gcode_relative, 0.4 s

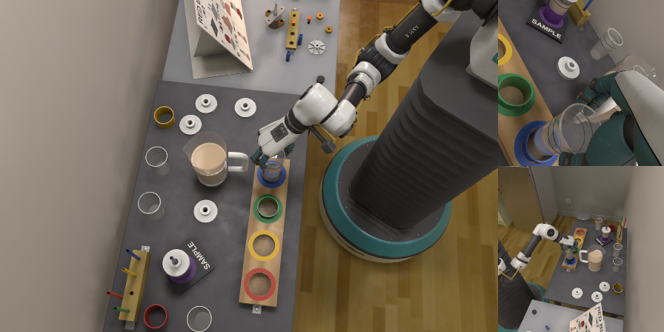R 443 -340 162, 0 0 -100, 89 -46 0, 53, tips 15 13 125, 24 80 125, 7 81 126, -10 42 59, -21 41 54. Base. Camera 838 -123 1275, -28 -22 -93, -61 80 0

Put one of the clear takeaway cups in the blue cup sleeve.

G91 G1 X-0.5 Y-0.5 Z-5.6 A-0.2 B0.4 C0.0 S37.9
